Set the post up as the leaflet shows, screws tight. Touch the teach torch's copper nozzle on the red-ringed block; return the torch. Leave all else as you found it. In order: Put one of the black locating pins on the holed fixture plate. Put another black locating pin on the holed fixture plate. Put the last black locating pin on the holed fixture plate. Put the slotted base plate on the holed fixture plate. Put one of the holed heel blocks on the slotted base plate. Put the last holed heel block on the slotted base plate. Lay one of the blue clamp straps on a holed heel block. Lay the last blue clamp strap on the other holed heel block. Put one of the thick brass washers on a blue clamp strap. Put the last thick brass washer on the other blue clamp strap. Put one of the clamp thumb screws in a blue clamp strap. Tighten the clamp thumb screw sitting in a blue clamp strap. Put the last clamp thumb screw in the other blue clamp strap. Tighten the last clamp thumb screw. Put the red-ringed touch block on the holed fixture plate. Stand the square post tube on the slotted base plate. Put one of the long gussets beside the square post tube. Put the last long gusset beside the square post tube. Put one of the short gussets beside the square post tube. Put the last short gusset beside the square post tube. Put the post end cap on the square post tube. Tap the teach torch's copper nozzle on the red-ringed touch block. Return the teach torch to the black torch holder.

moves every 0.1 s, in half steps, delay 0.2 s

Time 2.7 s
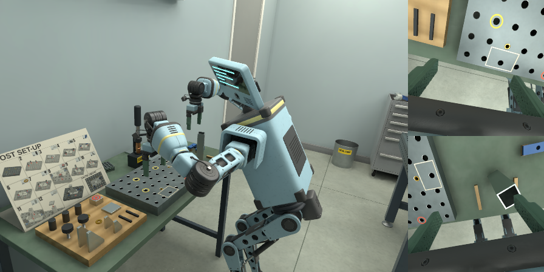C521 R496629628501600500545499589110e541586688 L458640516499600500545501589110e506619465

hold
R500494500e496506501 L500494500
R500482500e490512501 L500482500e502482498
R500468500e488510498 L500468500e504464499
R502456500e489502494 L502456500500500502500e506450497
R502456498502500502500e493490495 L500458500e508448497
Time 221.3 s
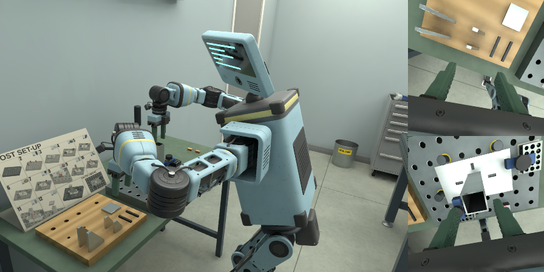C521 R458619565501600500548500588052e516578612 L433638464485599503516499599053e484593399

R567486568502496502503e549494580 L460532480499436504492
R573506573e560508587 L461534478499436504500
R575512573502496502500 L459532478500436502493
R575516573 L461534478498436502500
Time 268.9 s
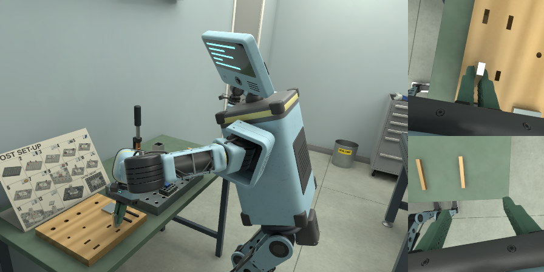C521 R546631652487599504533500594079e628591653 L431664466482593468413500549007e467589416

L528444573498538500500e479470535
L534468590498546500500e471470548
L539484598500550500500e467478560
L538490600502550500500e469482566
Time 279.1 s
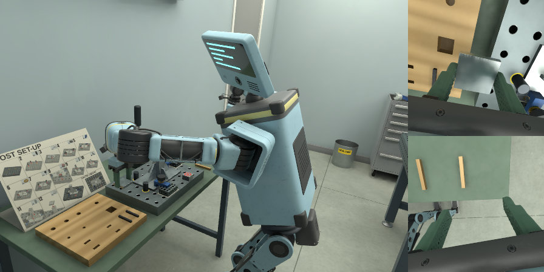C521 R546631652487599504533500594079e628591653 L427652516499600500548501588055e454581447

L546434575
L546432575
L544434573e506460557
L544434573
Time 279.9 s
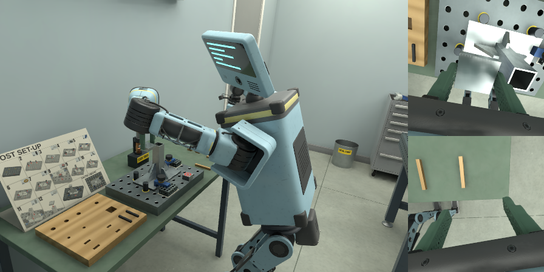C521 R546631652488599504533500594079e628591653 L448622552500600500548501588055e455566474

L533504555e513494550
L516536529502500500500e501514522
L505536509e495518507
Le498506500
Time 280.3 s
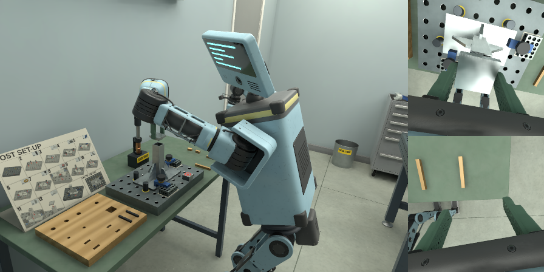C521 R546631652487599504533500594079e628591653 L454623562500600500548500588055e458565485

hold
hold
L500502500
L500504500
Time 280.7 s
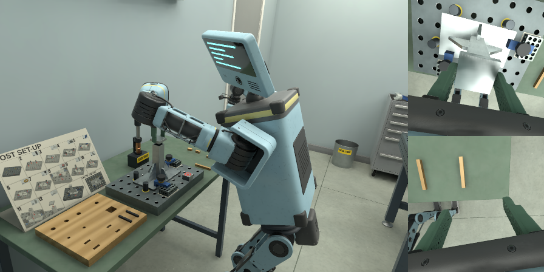C521 R546631652487599504533500594079e628591653 L454624562500600500548500588055e457566485

L500508498
L500510498
L500510500
L500510500
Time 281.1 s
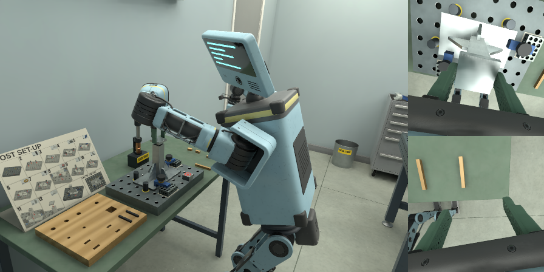C521 R546631652487599504533500594079e628591653 L454626562500600500548500588055e457567485

L500510500
L500510500
L500508500
L500508500
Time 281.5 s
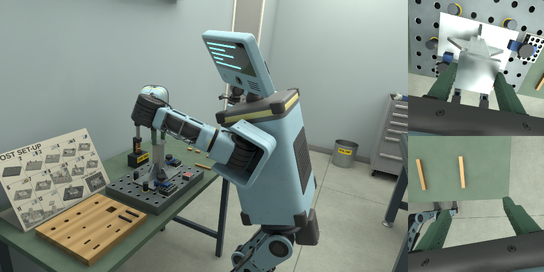C521 R546631652487599504533500594079e628591653 L454629562500600500548500588055e457568485

L500508500
L500508500
L500500500
hold
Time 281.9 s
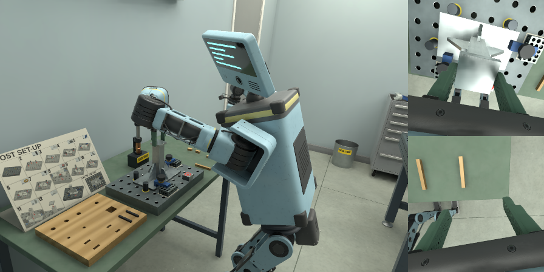C521 R546631652487599504533500594079e628591653 L454629562499600500548500588055e457568486

hold
hold
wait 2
L500500500500500500512
hold
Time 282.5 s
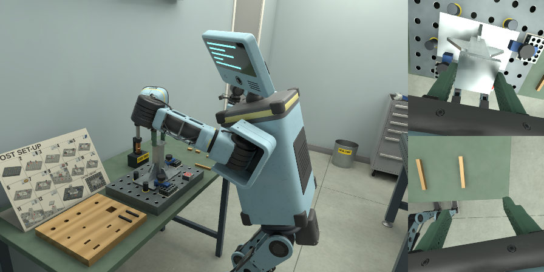C521 R546631652487599504533500594079e628591653 L454629562500600500548500588055e457568485

hold
hold
R492498499 L500492500
R467492491501498504500 L499470496
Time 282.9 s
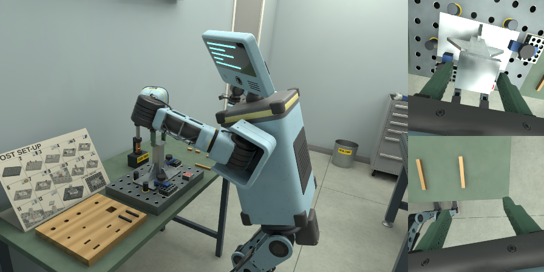C521 R546631652487599504533500594079e628591653 L454629562500600500548500588067e457568485

R440484483505496511500 L497450481502502500500
R414476478506494515500 L493446453
R397470473504492515497 L488458426502504502503
R391468471504490515500 L486482411501506504500e494490412
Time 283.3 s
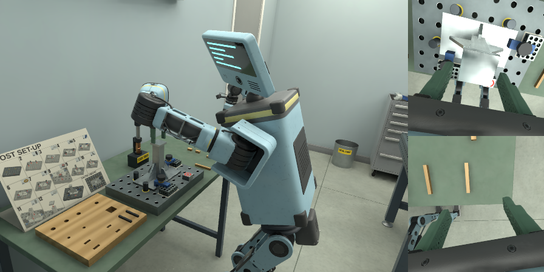C521 R534628649481598506530500595079e619591657 L454620557499600501549499587067e457564479

R393470473506490517500 L485504405502506502500e496500400
R395470473505492519500 L485514403502506502500e500506397
R395470473503492519496 L485516403501504504503
R395468473504492517500 L485516403501504504500
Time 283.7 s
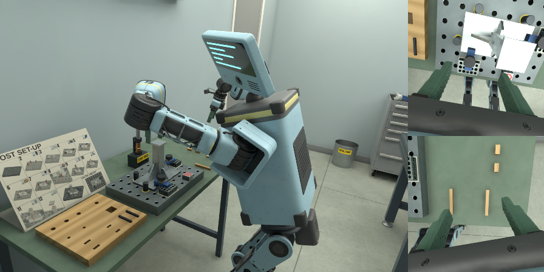C521 R513622644470595507524500597076e598590662 L451619539497600503552499586070e456564458

R395470473506492517500e412486496 L486516401502506502500
R393468471505492519500 L486514401502506502500
R395468471503492519496 L485514403502506502503
R395468473501492518500 L485516403502506502500
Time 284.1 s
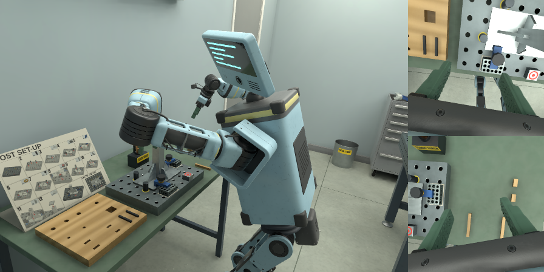C521 R486614637456590508518500598072e578588661 L448623514494600505556499583073e460569435

R395468473503492519500 L485516403502504502500
R395468471503492519500 L485516403501504504500e552534414
R395468471501492518497e427488472 L485516403501506504503e556534419
R395468473501492518500 L487514403502506502500
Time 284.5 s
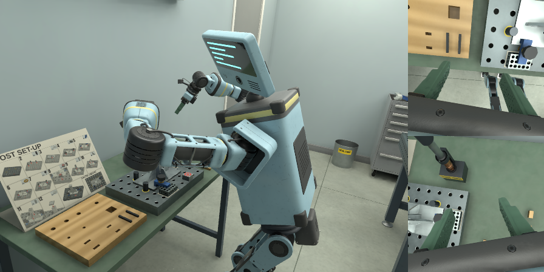C521 R466608631446584507512500599068e560587656 L446626496492599507559499581076e470578415

R395466473503492519500 L487514407502504502500
R395468473503492519500 L488512424500504502500
R395468473501492518496 L492510444500504502500
R395470473501492518500 L496504471
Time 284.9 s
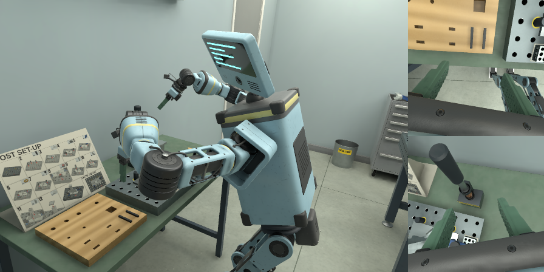C521 R440600623434575503505500600065e544585647 L443629473490599509562499578079e482587401

R401480474501492518500
R420500481500494514500
R447514489501496510500e472506472
R476510497
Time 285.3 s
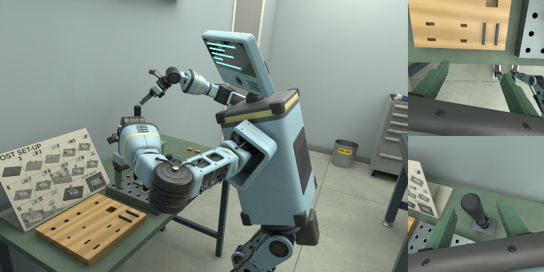C521 R419597617426567499499500600061e530585635 L442630469490599509563499578079e485588398

L500500500
hold
hold
R500508500
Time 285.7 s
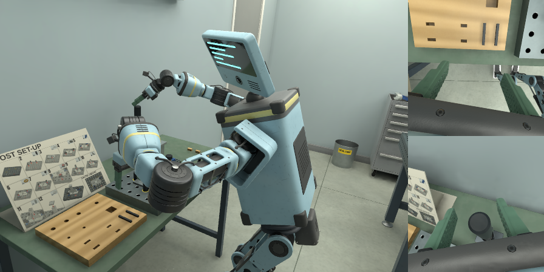C521 R416598617424565499498500600061e529585634 L442630469489599509563499578079e485588398

R500518500498500500500
R500530500
R500540500
R500544500
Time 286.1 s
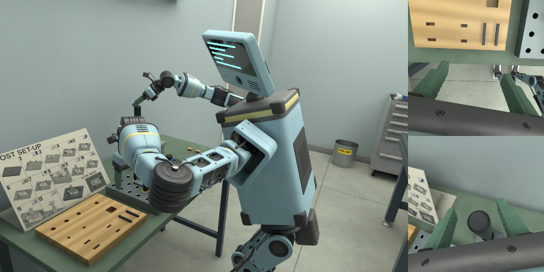C521 R416602617424565498498501600061e529587635 L442630469490599509563499578079e485588398

R500544500
R500536500
R500530500
R500516500
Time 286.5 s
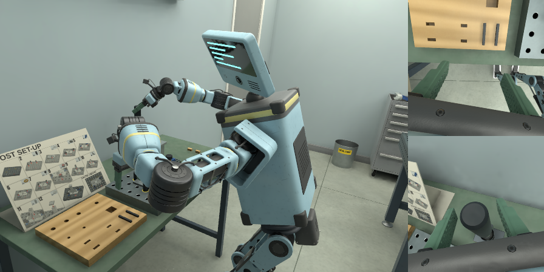C521 R416611617424565498498501600061e530593636 L442630469490599509563499578079e485588398

hold
hold
R500500500500500500460
R500500500500500500460
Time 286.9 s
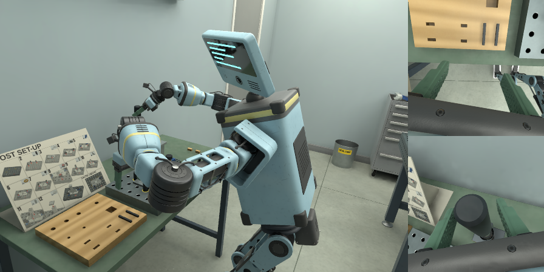C521 R416613617424565498498501600061e530594636 L442630469489599509563499578079e485588398

R500500500500500500460
R500500500500500500460
R500500500500500500464
hold
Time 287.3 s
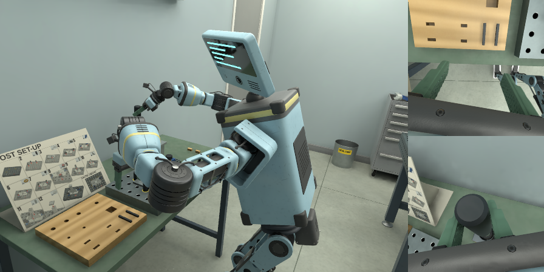C521 R416613617424565498498501600036e530594636 L442630469489599509563499578079e485588398

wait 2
R500484500
R500466500
R500446500e497466495
R502438500
R502430500
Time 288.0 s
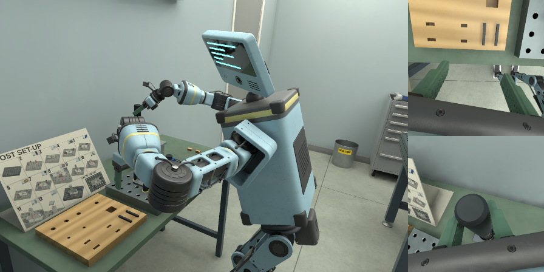C521 R416607617424565498498501600036e530590635 L442630470490599509563499578079e485588398

R500432500
R500426500
R505430495
R521454483500492502500
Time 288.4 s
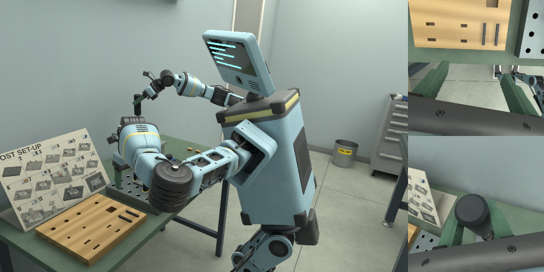C521 R416592617424565498498501600036e528582633 L442630469490599509563499578079e485588398

R541484465500482502500
R561508452500474500500e540514544
R575514440500468500500e544518547
R584520433500466500500e546526545
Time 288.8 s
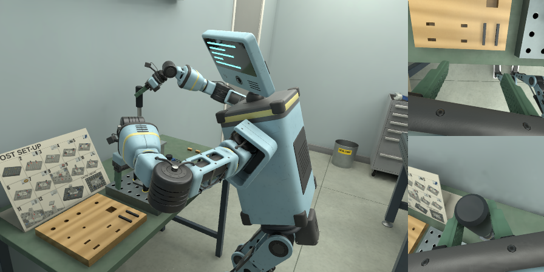C521 R422587612424564492489501599036e533581637 L442630469490599509563499578079e485588398

R584522431500464500500e543528538
R582522433500464500500e540526532 L500500500
R582524433500466500500e537526527
R584524433500464500500e533524523
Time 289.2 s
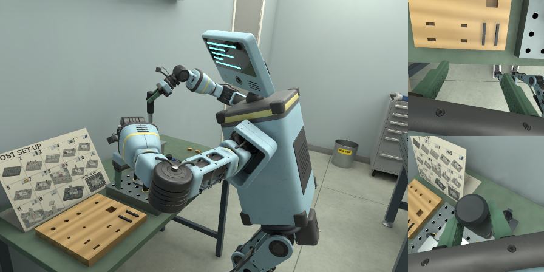C521 R440591597429565473464500593036e542587646 L442630469490599509563499578079e485588398

R586524433500464500500e531524521
R586522433500464500500e526522516
R586524431500464500500e522522513
R586522433500466500500e521520511
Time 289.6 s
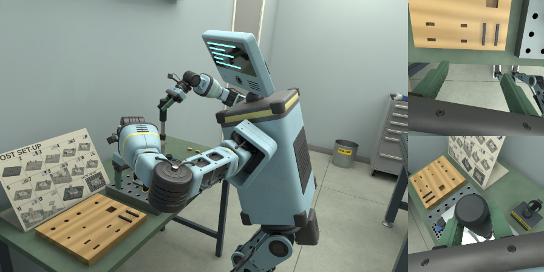C521 R461597581440565453439500579036e549592651 L442630469490599509563499578079e485588398

R586524435500466500500e517520508
R586526435500464500500e513522506
R581532439500466500500e510524503
R563536452500474500500e508524501
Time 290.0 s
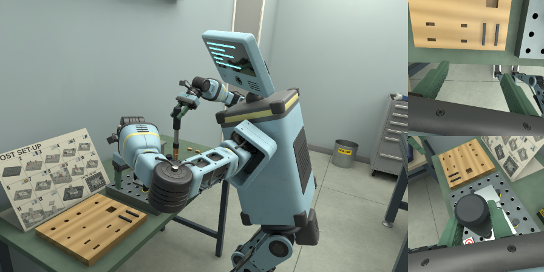C521 R478602569452565441423500563036e553597653 L442630469490599509563499578079e485588398

R543538470498482500500e510524501
R520524485
R507508495500498498500
hold
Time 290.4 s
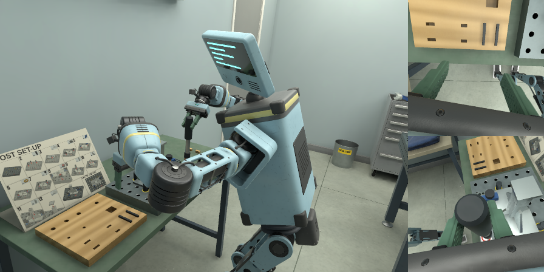C521 R490609560462564433413500549036e555602653 L442630469489599509563499578079e485588398

hold
R500500502
R500502502
R502506502
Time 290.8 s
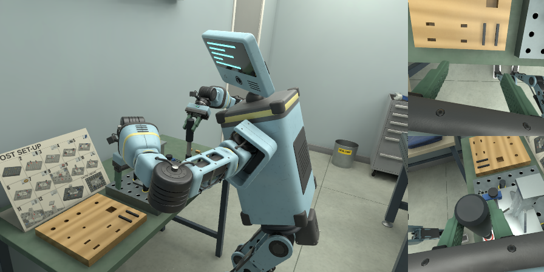C521 R490610560463565433413500549036e555601653 L442630469490599509563499578079e485588398

R502508500
R502508500500498500500
R502508502
R500506502
